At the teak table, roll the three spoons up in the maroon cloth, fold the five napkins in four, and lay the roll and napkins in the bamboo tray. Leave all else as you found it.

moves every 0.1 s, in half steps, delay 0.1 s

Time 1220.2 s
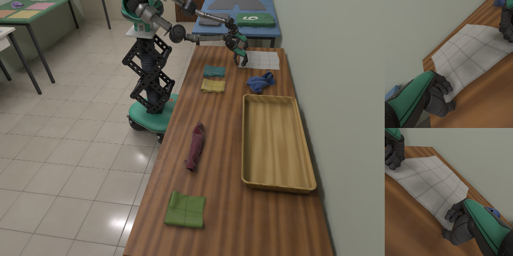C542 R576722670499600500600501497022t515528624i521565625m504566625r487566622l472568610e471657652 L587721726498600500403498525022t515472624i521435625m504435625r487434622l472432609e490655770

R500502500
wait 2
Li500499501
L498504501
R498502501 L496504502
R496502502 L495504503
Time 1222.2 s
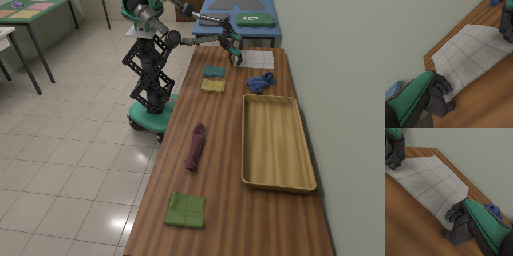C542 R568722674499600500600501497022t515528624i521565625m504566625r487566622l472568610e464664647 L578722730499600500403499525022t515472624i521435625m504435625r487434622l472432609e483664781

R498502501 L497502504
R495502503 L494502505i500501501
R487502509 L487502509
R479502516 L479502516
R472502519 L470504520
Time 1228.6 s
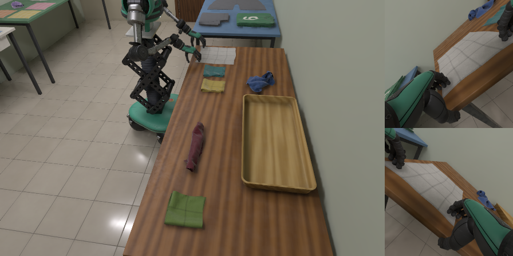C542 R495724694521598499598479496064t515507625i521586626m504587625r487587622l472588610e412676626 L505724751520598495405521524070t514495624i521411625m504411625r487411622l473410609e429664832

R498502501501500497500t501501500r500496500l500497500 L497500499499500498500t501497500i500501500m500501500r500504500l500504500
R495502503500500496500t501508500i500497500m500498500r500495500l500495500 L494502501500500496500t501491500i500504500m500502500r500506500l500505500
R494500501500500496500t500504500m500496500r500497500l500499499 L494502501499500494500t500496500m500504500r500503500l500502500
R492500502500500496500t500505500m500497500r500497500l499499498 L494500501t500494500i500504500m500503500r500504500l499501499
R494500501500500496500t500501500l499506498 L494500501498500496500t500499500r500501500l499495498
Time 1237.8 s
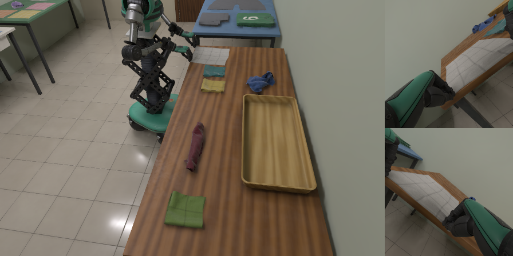C542 R487722696541591498591459497000t513546623i522546624m504552626r487548622l472549609e401674625 L496722752540591490412541522000t514454624i523450626m505449626r487453622l472451609e415661833

R491500500500500500500t503489501i499510500m500506499r501507499l499511501 L492502502t501508500i497495500m499495499r500492500l500494500
R492498502t504491502i500507500m501501499r500504500l500505500 L492500502499500498500t501504500i499499500m499498500r500497500
R494498501501500497500t504486501i500510501m501506499r500508500l500507500 Lt501508500i500491501m499492500r500492500l500493500
Rt501496500i500505501m500502500r500505500l501503499 L497498499499500498500t501502500i500498500m500499500r500498500l500497500
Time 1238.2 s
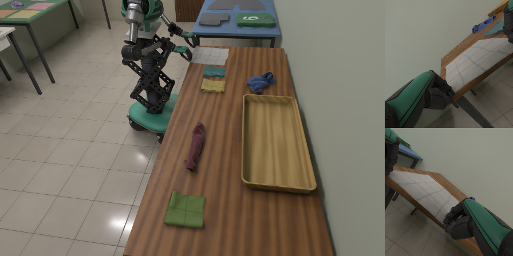C542 R486723696541591498591459497002t515538624i521554624m504557625r488555621l472559610e401674625 L495722752540591490412541522000t514459624i521447626m504446625r487446622l472445609e414660833

R502500499501500497500t499493500i500508501m500507501r500509500l500507500 L502500499501500497500t500507500i499494499m500494500r500493500l500493500
R506500499t499499500i500503500m500503500r500504500l500504500 L508502498500500496500t500501500i499500499m500499500r500499500l500498500
R512500498500500496500t499495500i500506500m500506500r500506500l500507500 L515502499t500507500i500494500m500494500r500494500l500493500
R517502498t500499500i500502500m500502500r500501500l500502500 L519502497498500496500t500502500i500498500m500499500r500499500l500498500
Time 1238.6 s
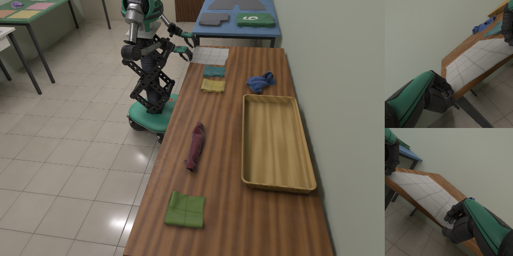C542 R486722696543590499590457497016t515531624i521562626m504562625r488563622l472564609e401674624 L495722752542590490413543522008t515465625i521442625m504441625r487441622l472439609e413661833

R517502498498500496500t500496500i500505500m500504500r500504500l500505500 L519502497t500507500i500493500m500493500r500493500l500493500
R512502498t500497500m500503500 L514504497498500496500t500508500i500492500m500492500r500492500l500492500
R506502499501500497500 L508504498i500492500m500492500
R502504499 L502504499
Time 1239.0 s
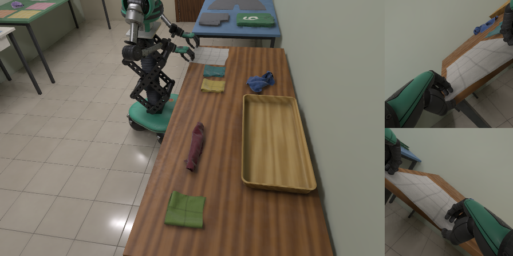C542 R489723696545589498589455497023t515528624i521567625m504566625r488567622l472569609e402674625 L499723751544589489413545522021t515471625i521435625m504435625r487435622l472432609e414663831

R500506500 L500506500
R500508500 L498506501
R500508500 L500506500
R500506500
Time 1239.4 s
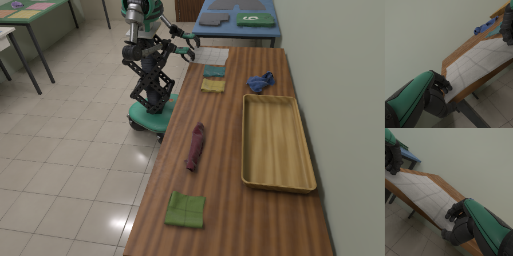C542 R489724696546589499589454497026t515527624i521568625m504567625r488568622l472570609e402674625 L499724751544589488414546522029t515475625i521431625m504431626r487431622l472428609e414663831

hold
hold
R500500500t500499500i500501500m500501500r500501500l500501500
R500498500t500498500i500502500m500502500r500502500l500502500
R500496500m500502501
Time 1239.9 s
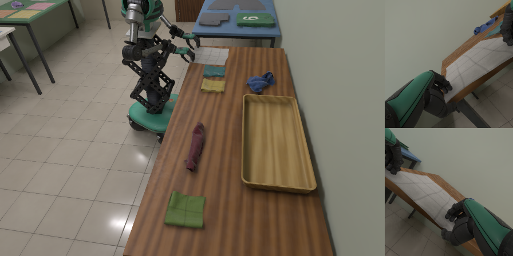C542 R489725696546589499589454497027t515526624i521568625m504568625r488568622l472571609e402674626 L499724751544589488414546522030t515475625i521431625m504431625r487431622l472428609e414663830

R500494500
R497496499498500496500 Lm501500500
R494500501499500494500m500499500
R488504502499500489500
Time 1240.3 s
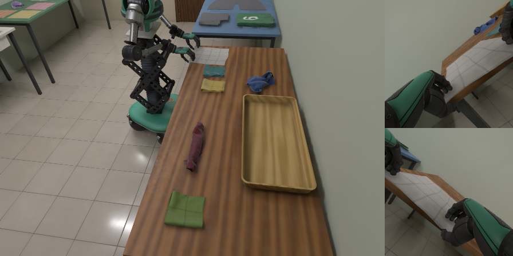C542 R489724696547588498588453497030t515525624i521569625m504570626r488569622l472572609e402674625 L499724751544589488414546522030t515475625i521431625m504431625r487431622l472428609e414663830

R486502503501500484500
R485504501501500484500
R488504502500500487500
Lm499501500
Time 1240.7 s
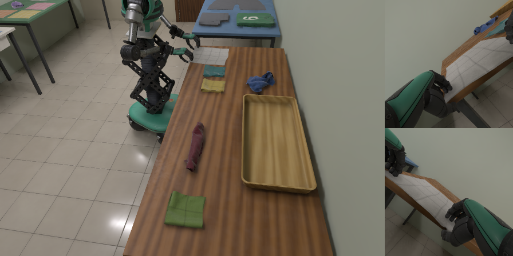C542 R486724696555583498583445497029t515525624i521570625m504569626r488570622l472572609e400674626 L499724751544589488414546522030t515475625i521431625m505430625r487431622l472428609e414663830

hold
R500500500
hold
L500498500
hold
R500500500 L500496500
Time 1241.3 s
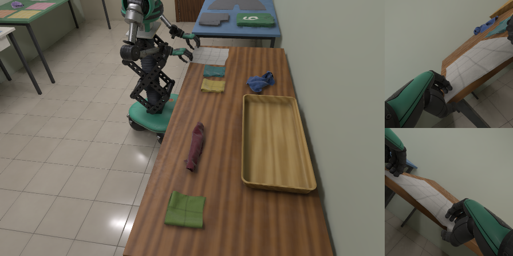C542 R486724696557582498582443497029t515525624i521570625m504569626r488570622l472572609e399674626 L499724751544589488414546522030t515475625i521431625m504431625r487431622l472428609e414663830

L500494500t500499500i500501500l500501500
L496496500501500497500
L492498502500500496500r500501500l500502500
L489502501499500494500t500499500i500501500m500501500
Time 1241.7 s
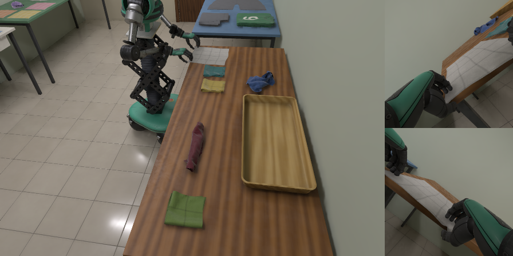C542 R486725696557582498582443497029t515525624i521570625m504569626r488570622l472572609e399674626 L499723751545589489414546522029t515475625i521431625m504431625r487431622l472429609e414663831

L491502500496500493500i500501500
hold
L497502499
L500504500
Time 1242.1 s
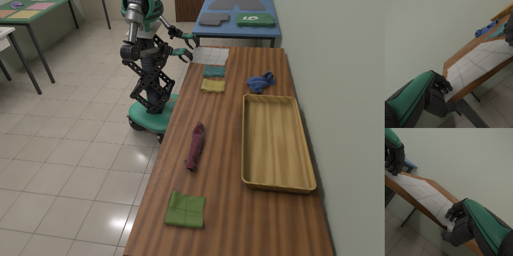C542 R486725696557582498582443497029t515525624i521570625m504569626r488570622l472572609e399674626 L497724751548587487416550521027t515474625i521432625m504432625r487432622l472430609e411663830

L500506500
hold
hold
hold
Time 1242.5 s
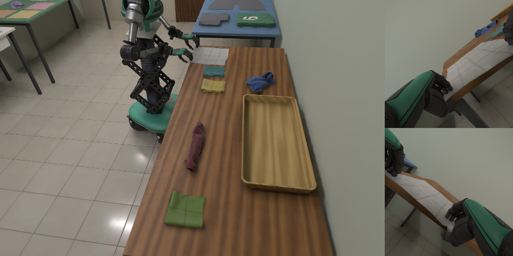C542 R486725696557582498582443497029t515525624i521570625m504569626r488570622l472572609e399674626 L497724751548587487416550521027t515474625i521433625m504432625r487432622l472430609e411663830

R498500501499500503500t500499500i500501500m500501499r500501500l500501500
R498498501501500506500t500498500i500502500m500502499r500502500l500502500
R496498500501500511500m500502500r500502500
R495498498501500515500t500497500i500502500m500502500r500503500l500502500 Lm501501500
R493498499499500516500m500502500r500502500
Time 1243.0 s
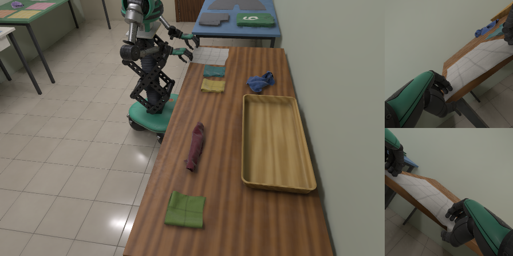C542 R485724696553584498584446497032t514523624i521571625m504571625r487571622l472573609e399674626 L497724751548587487416550521027t515474625i521433625m504432625r487432622l472430609e411663830

R494498501500500513500t501497500i499502500m500503500r500502500l500502500
R494500501500500509500r500502500
R496504500t500497500i500503500m500502500r500502500l500503500
R497504499499500503500t500498500m500502500r500502500
